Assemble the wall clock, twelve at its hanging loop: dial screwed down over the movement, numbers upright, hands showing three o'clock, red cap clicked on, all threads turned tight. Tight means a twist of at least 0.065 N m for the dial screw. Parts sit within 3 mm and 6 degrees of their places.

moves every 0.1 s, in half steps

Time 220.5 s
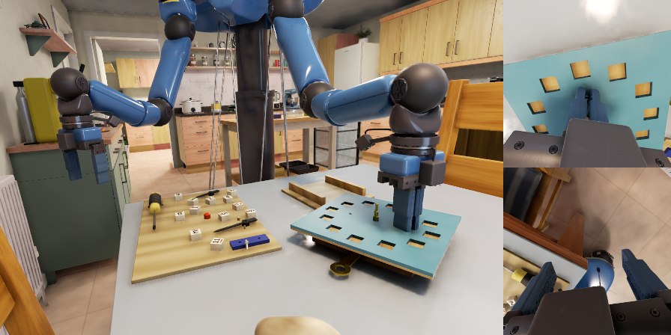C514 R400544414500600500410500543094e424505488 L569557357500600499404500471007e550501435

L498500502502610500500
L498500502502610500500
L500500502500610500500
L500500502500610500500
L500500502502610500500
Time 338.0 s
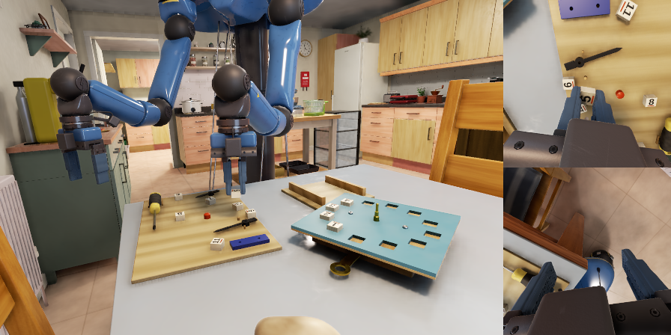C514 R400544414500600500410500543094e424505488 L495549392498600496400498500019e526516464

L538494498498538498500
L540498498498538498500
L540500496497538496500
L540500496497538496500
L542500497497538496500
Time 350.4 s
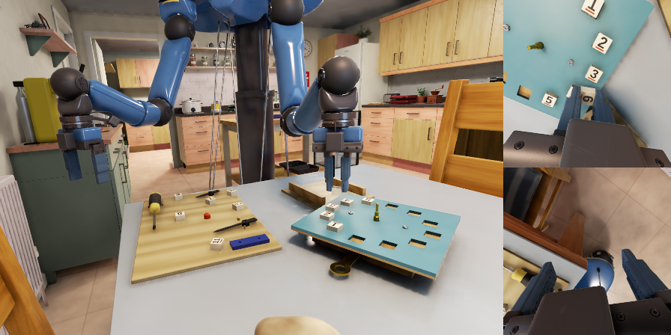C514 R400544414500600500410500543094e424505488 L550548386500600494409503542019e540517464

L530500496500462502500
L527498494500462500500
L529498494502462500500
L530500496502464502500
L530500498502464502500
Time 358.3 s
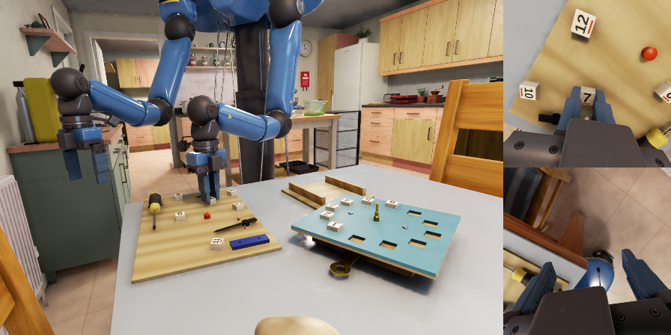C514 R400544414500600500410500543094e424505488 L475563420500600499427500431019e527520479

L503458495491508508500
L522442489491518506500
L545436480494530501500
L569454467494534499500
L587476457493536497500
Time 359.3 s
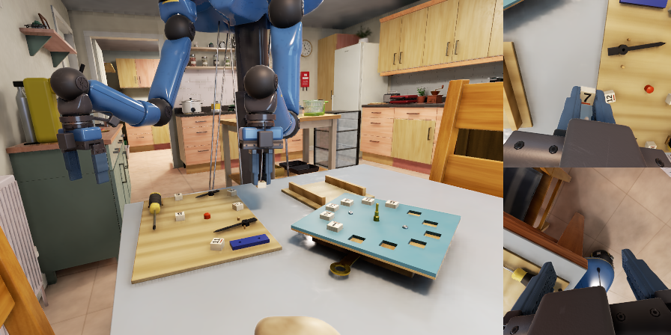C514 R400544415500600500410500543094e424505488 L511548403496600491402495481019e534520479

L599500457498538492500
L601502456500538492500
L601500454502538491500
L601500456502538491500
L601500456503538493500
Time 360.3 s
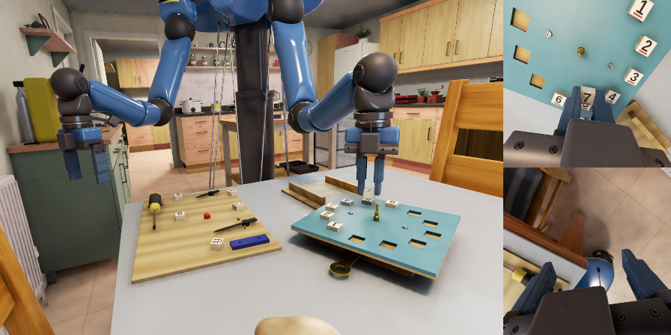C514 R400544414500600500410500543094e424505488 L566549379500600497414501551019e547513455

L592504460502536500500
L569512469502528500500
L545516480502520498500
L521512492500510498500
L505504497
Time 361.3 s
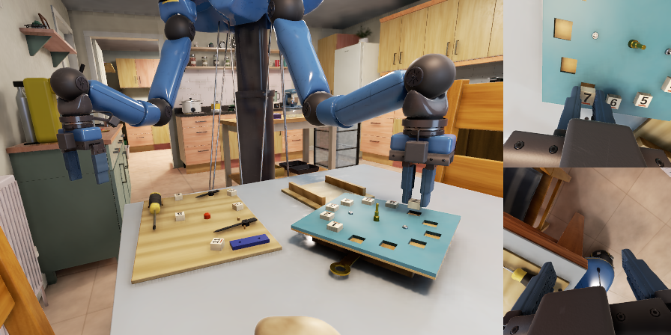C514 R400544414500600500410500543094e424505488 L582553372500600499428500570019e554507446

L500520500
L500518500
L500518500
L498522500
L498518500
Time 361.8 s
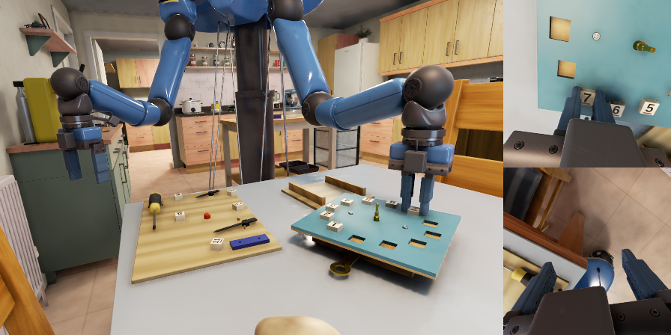C514 R400544415500600500410500543094e424505488 L582557372500600499428501570019e554508446

hold
hold
L500508500
L500502500500500502511
hold
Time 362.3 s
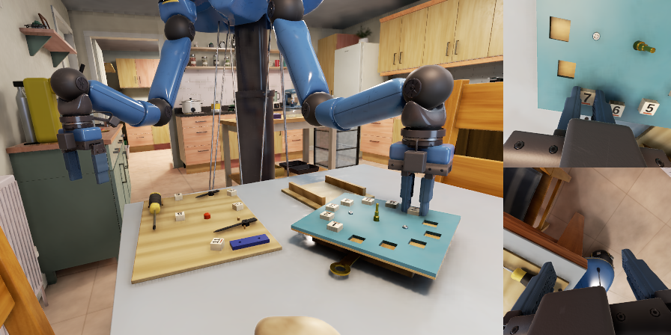C514 R400544415500600500410500543094e424505488 L582557372500600499428500570019e554508447

L498500500
hold
hold
L500500500
L500496500
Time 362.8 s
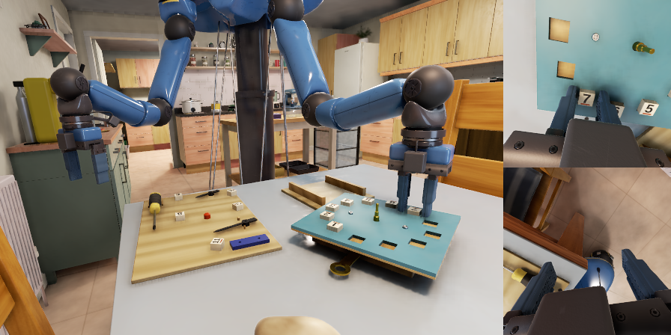C514 R400544414500600500410500543094e424505488 L582557372499600499428500570030e554508447

L498480500500498500500
L492464502500494500500
L467460507500490500500
L437468513500484500500
L412482518500478500500
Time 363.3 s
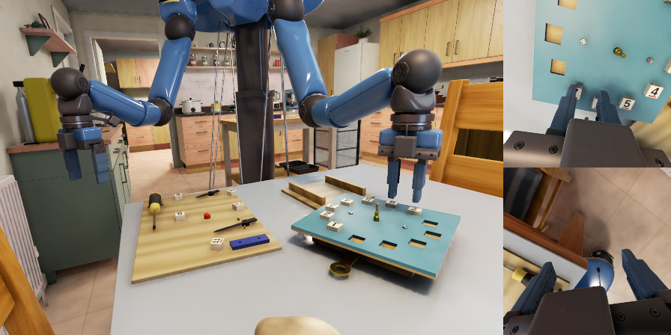C514 R400544414500600500410500543094e424505488 L575549374500600499423500564030e551509448

L400492519500476500500
L396498520498476500500
L398500519498474500500
L398500521498474502500
L398500521498476502500
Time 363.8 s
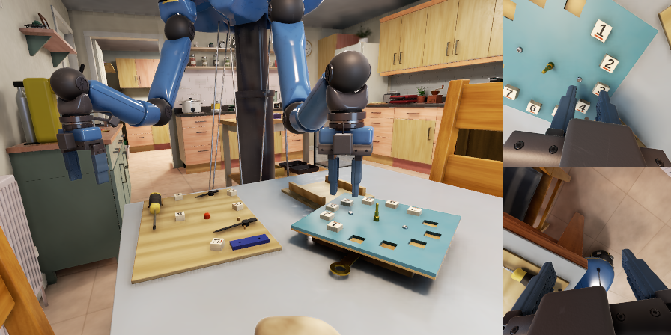C514 R400544414500600500410500543094e424505488 L547548379500600498410501544030e540514456

L398500519496476503500
L398500519496474503500
L396500520498474502500
L396500520500476502500
L398498519501476504500
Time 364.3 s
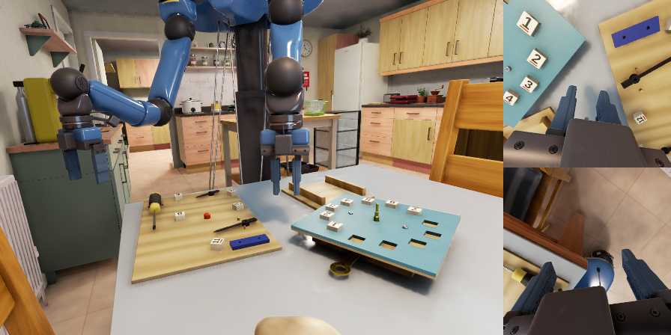C514 R400544414500600500410500543094e424505488 L521548384500600495403501524030e532516461

L398498521501474504500
L396498522502474502500
L396500522502476502500
L398500519502476502500
L398500519502474502500
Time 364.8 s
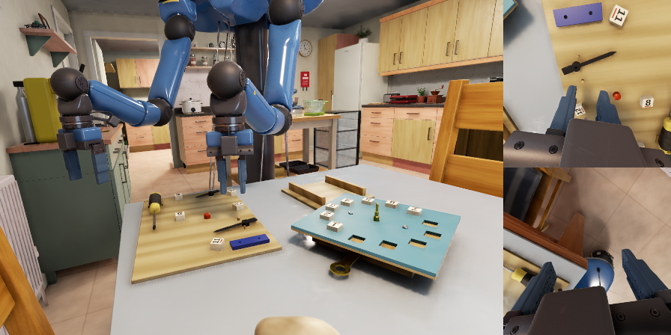C514 R400544414500600500410500543094e424505488 L490548390500600497400500498030e523515460

L398498521502474502500
L398502521504476501500
L406516520502476502500
L418530517500478500500
L445538511500482500500
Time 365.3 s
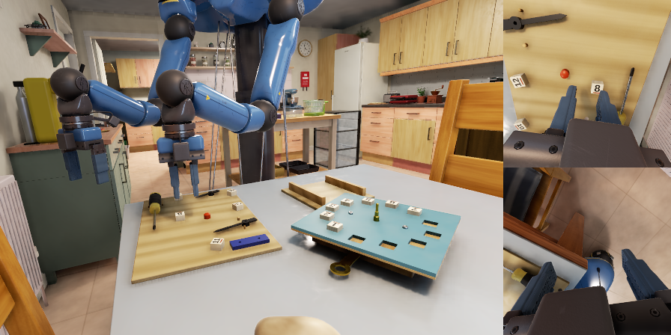C514 R400544414500600500410500543094e424505488 L464552396501600499403500475030e511511458

L475536505500488502500
L494524501500494502500
hold
hold
hold
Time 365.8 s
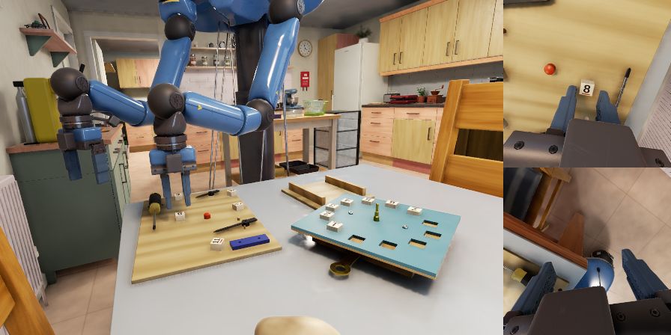C514 R400544414500600500410500543094e424505488 L460557396500600499405500469030e510510458

L500512502
L500526502
L500530500
L502526500
L502514500
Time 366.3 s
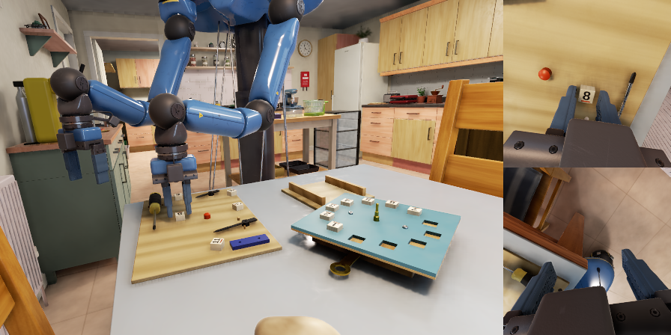C514 R400544414500600500410500543094e424505488 L460563396500600499405500469030e511511458

hold
hold
L500498500500502500469
hold
L500500500500500500500
hold
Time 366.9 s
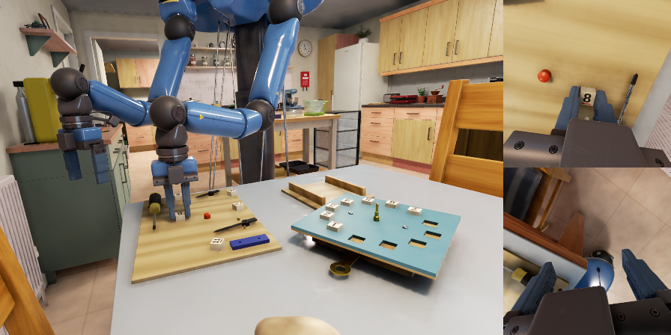C514 R400544414500600500410500543094e424505488 L461563396500600499405500470020e511511458

hold
hold
L500496500
L500474500498504500500
L502448500496508503500
L515426495496514503500
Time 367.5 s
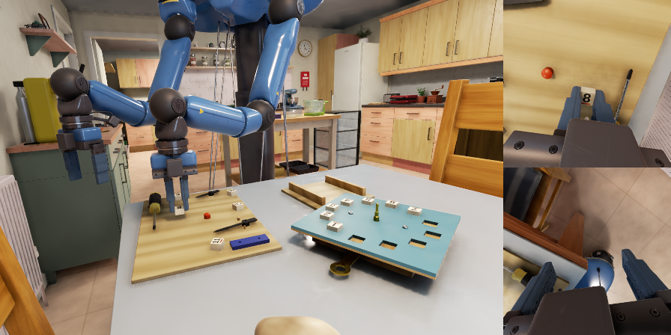C514 R400544414500600500410500543094e424505488 L461557396499600498404499473019e511511459

L536416488495520503500
L565434480494522501500
L588462473496524501500
L604484468496524499500
L608496467495524497500
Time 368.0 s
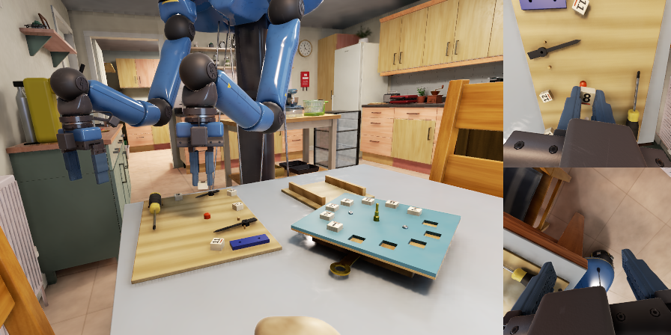C514 R400544414500600500410500543094e424505488 L479543390496600494400496494019e519513459

L608500467495524497500
L608500467495524497500
L608500469497524496500
L608500469499524494500
L606500470499522494500
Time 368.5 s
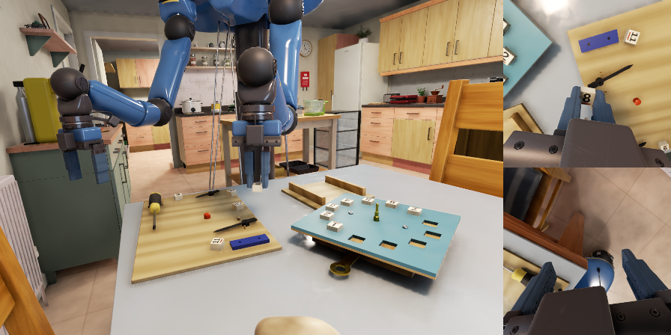C514 R400544414500600500410500543094e424505488 L509543381497600492401499517019e529515458

L606500470499522494500
L608500469501524494500
L608500469503524495500
L606500470505524495500
L606500470505524495500
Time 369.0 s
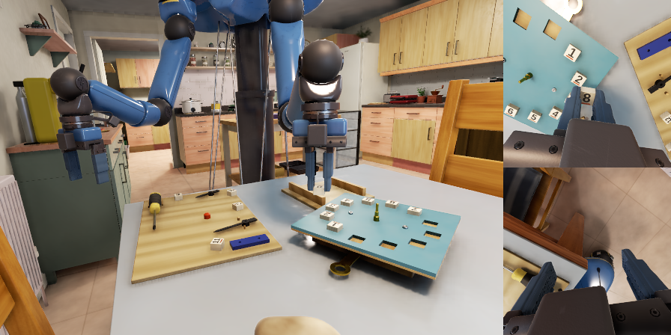C514 R400544414500600500410500543094e424505488 L539543373499600494408502538019e538512452

L606498470504524497500
L606498472504524499500
L606500472504524499500
L606502470504524499500
L602512471502524498500
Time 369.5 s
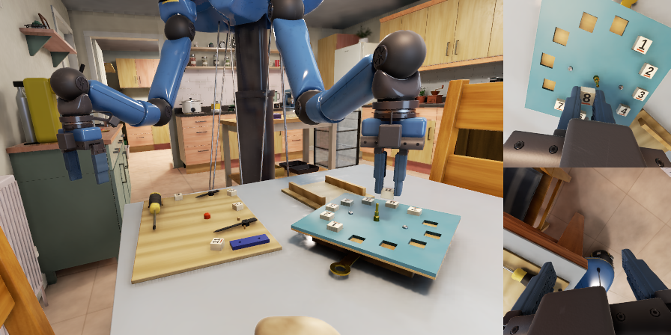C514 R400544414500600500410500543094e424505488 L568544365499600499419500558019e550505441

L591522475502522498500
L562534483502518500500
L531536492500512500500
L509524496498506498500
L500508500
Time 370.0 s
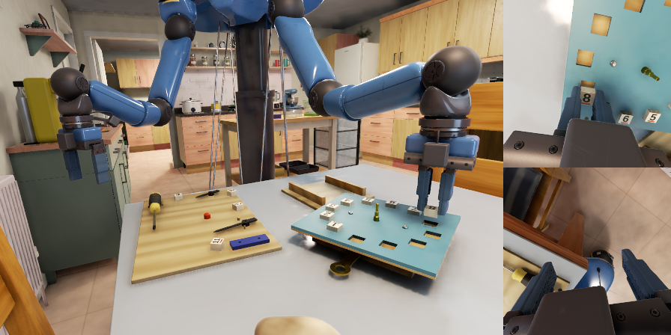C514 R400544414500600500410500543094e424505488 L583551361499600499428500569019e557500436

hold
hold
L498510500
L498520498
L500522498
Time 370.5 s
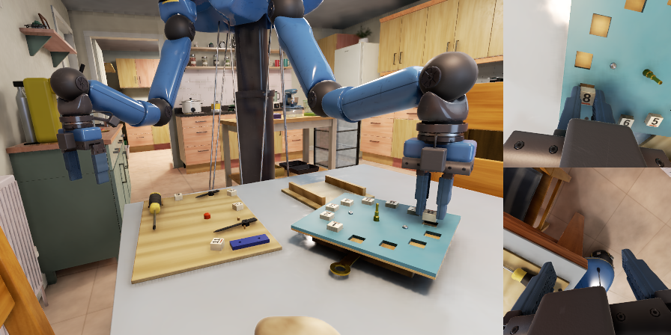C514 R400544414500600500410500543094e424505488 L582554361500600499428500569019e556501437

L500518500
L500518502
L500524502
L500520500
hold
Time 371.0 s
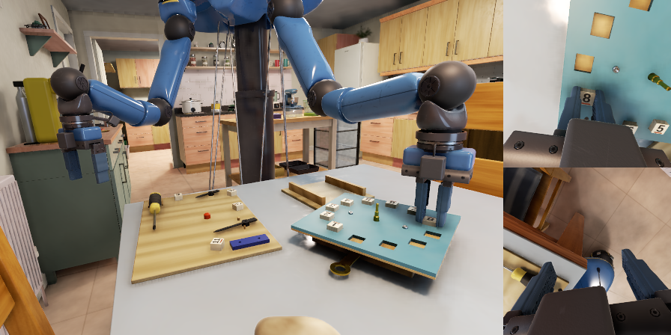C514 R400544415500600500410500543094e424505488 L582557361500600499428501569019e556500436

hold
L498508500
L498502500500502502511
L498500500
L500500500500500500500
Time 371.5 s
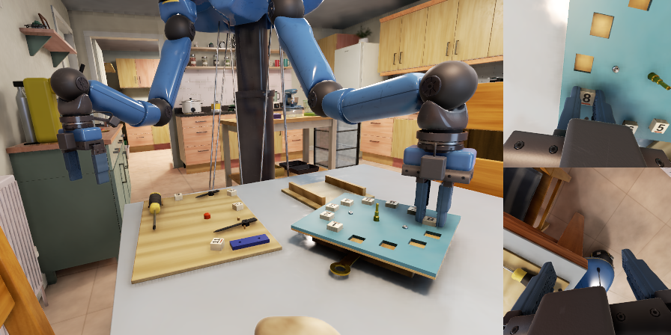C514 R400544414500600500410500543094e424505488 L582557361499600499429500570026e556501436

hold
L498494502
L498476502
L493456504500502500500
L470450514500504500500
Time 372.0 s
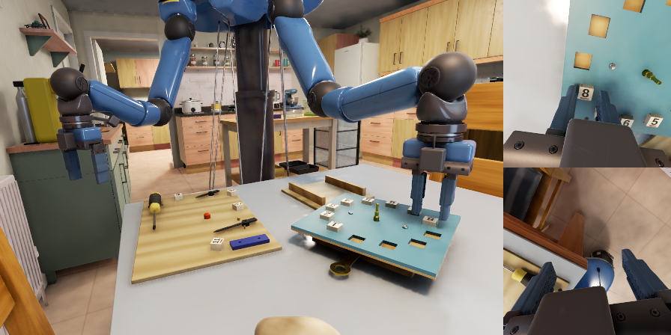C514 R400544414500600500410500543094e424505488 L582552361500600499429500570030e556501437

L445456530500506500500
L423472543498508500500
L410488547498508500500
L404498551496508499500
L404500551494510499500
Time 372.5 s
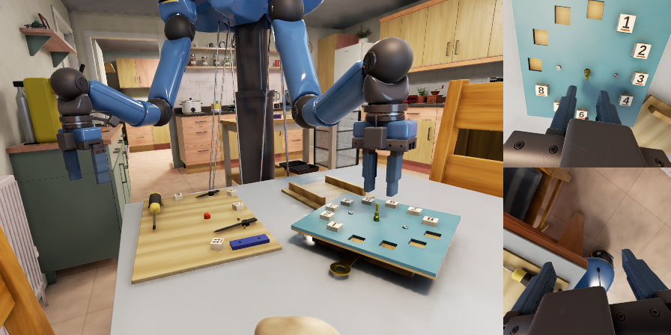C514 R400544414500600500410500543094e424505488 L561545372500600496434503575030e546510449

L404502549494510501500
L404502549496508501500
L406500550496508501500
L406500548495508503500
L406500548495508503500
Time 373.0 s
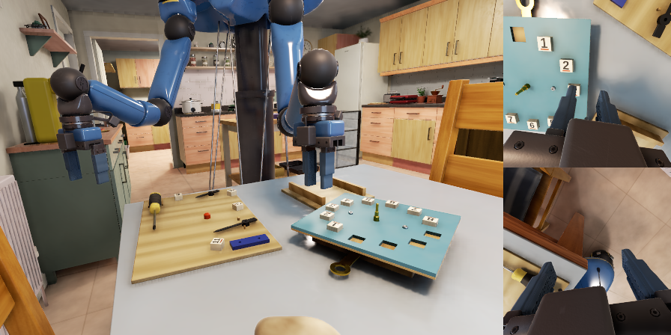C514 R400544414500600500410500543094e424505488 L538545384500600491439507579030e537517464

L404500549496508503500
L404500549496508503500
L406500548499510504500
L404500551501510504500
L404500551501508504500
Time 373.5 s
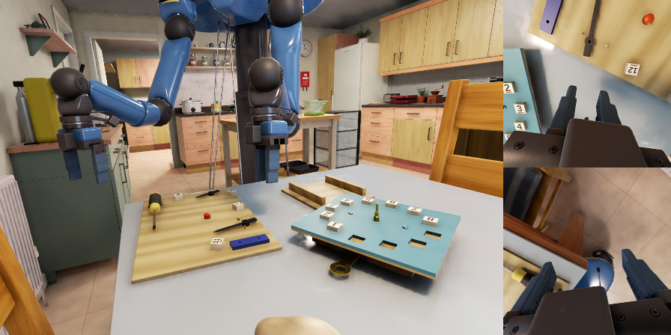C514 R400544414500600500410500543094e424505488 L512545397497599488446508584030e532520475

L404500551501508504500
L406500550501508506500
L406500550501508506500
L404500549503508504500
L404500549502510502500
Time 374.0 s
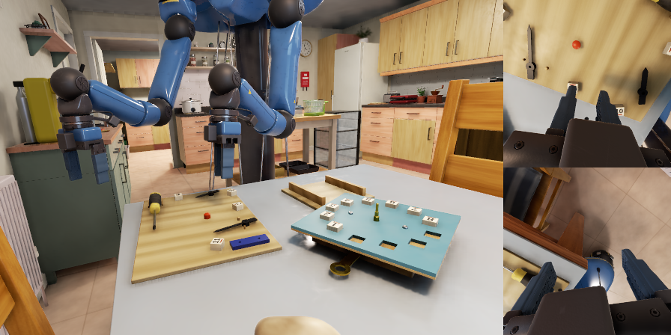C514 R400544414500600500410500543094e424505488 L483545412493599489453506588030e529520479

L404500551502510502500
L404500551505508503500
L404502549506508501500
L412514547506508499500
L423528543505508497500
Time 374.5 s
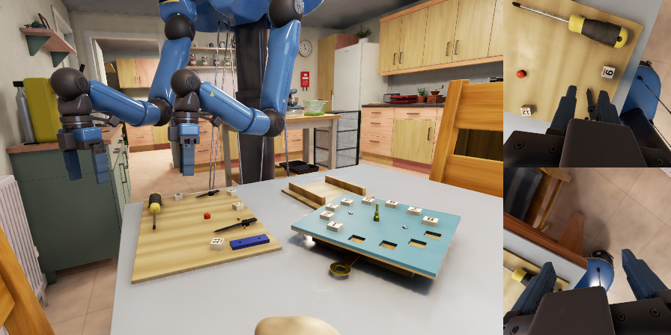C514 R400544414500600500410500543094e424505488 L458546426493600493460503592030e520518477

L449536529509506492500
L477536515510504488500
L495524505507502492500
L500508500
hold
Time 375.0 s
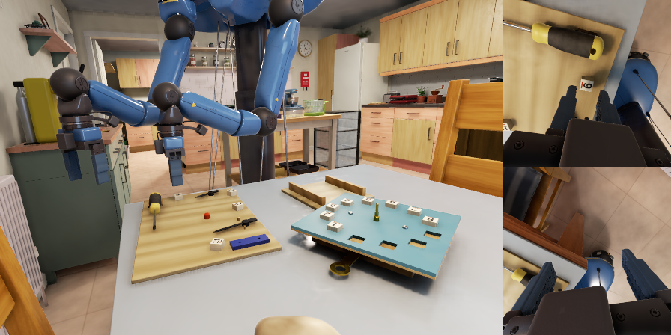C514 R400544414500600500410500543094e424505488 L451554430499600499463500593030e514517475

hold
L500522500
L500542500
L500544500
L500536500500502500500
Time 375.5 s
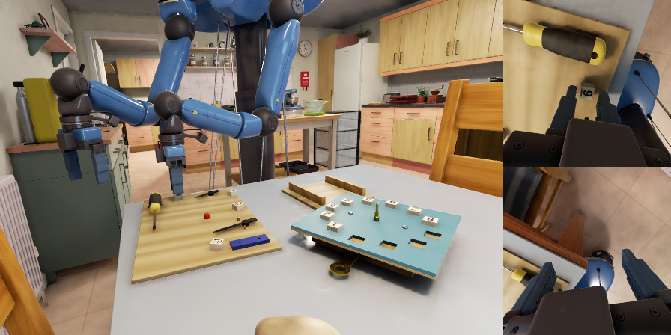C514 R400544414500600500410500543094e424505488 L450560430499600499463500593030e515517476

L500522502
L500506502500500500500
hold
L500498500500500500469
hold
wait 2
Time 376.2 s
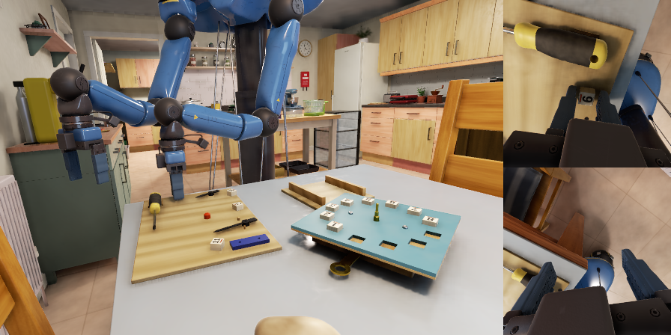C514 R400544414500600500410500543094e424505488 L450563430499600499464500593030e516517476

hold
hold
hold
hold
L500496500
L500476498497496505500
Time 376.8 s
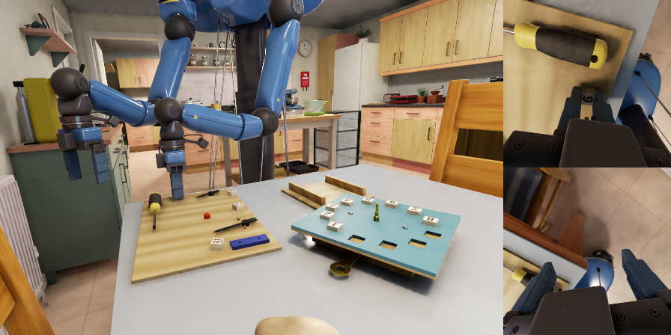C514 R400544414500600500410500543094e424505488 L450563430499600499464500593019e516517476

L501452496494490509500
L511432492494480511500
L525422483496470509500
L548436467495466507500
L566458456495464507500
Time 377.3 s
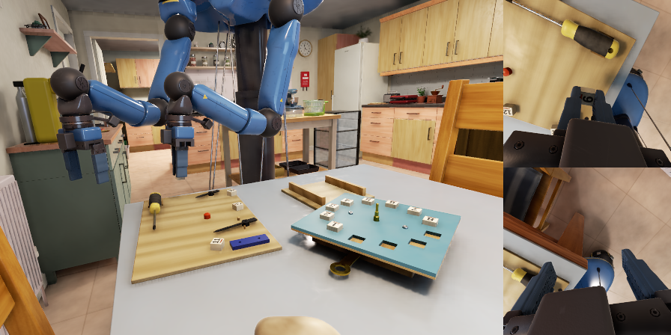C514 R400544415500600500410500543094e424505488 L456546426491599493445501584019e519518476

L579478447497464505500
L584490444498464502500
L587498445498464500500
L587500445498464500500
L589500445498464500500
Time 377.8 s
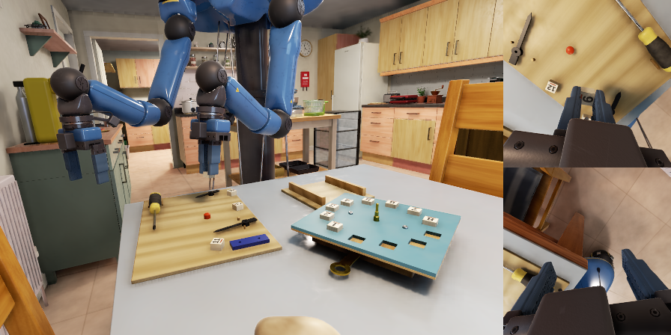C514 R400544414500600500410500543094e424505488 L479543411491599488420500560019e527519476

L589500445500464500500
L588500443500464500500
L586500443500464498500
L587500445502464498500
L589500445502464500500
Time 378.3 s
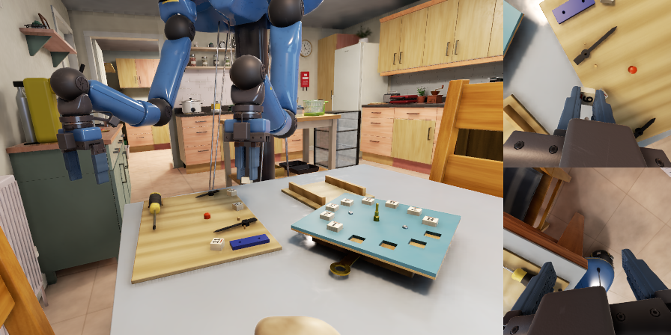C514 R400544414500600500410500543094e424505488 L501543398495599487406499533019e530519472

L589500445502466500500
L587500447504466499500
L587500445504464499500
L587500445506464499500
L587498447506464499500
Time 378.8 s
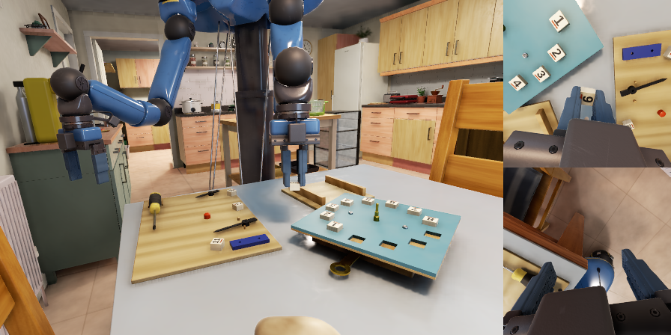C514 R400544414500600500410500543094e424505488 L527543381499600490400498496019e534516460

L587498447506464499500
L587500447506464501500
L587500447506464501500
L587498447504464499500
L587498447504464499500
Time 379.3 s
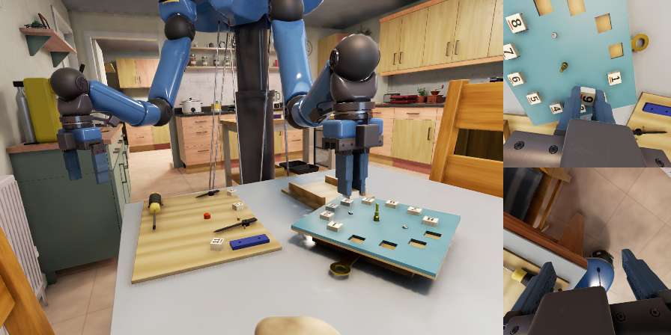C514 R400544414500600500410500543094e424505488 L551543366501600496407499462019e542508444

L585500448504466501500
L583504448504466501500
L580514451502466500500
L573524456500468498500
L547532470500474498500
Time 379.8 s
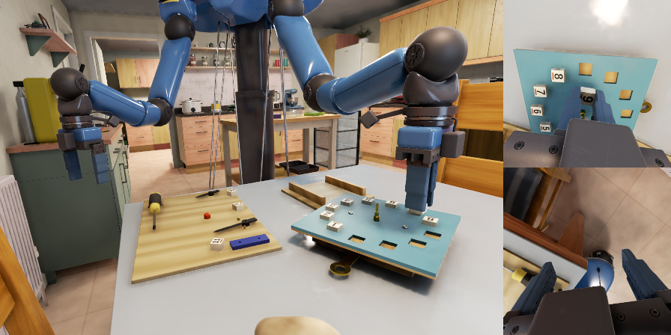C514 R400544414500600500410500543094e424505488 L572546354500600500422500437019e553496430

L523534485498482500500
L507522494498490500500
hold
L498500500
hold
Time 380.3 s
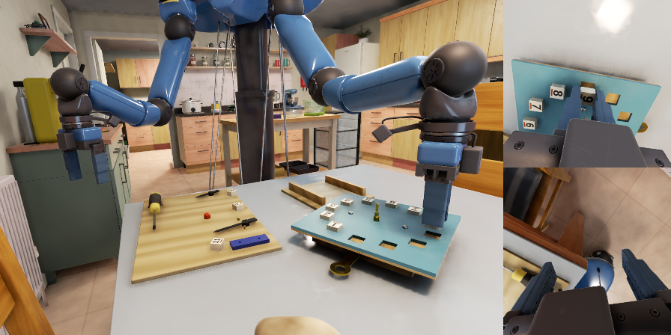C514 R400544414500600500410500543094e424505488 L577551351500600500431500428019e555493428

hold
hold
L500510500
L500520500
L502520498
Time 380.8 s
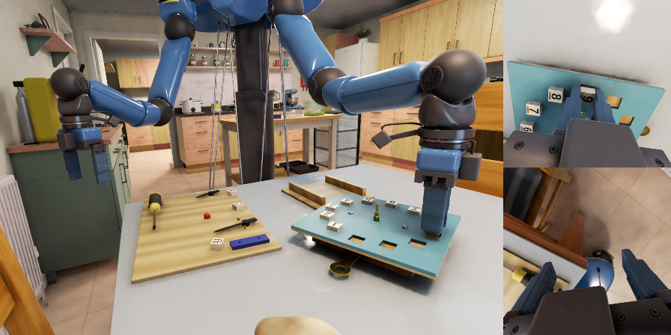C514 R400544414500600500410500543094e424505488 L577554351500600500430500428019e555493428

L502518498
L500518500
L500520502
L500518500
L500516500
